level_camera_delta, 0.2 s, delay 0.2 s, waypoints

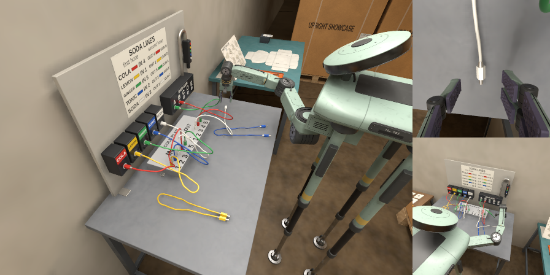R 128 826 1330, 3 99 16, -98 0 20, 57. Base. Camera 915, -1 66 75, 100 1 0

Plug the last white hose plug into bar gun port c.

R500536501499499500476 B500500500
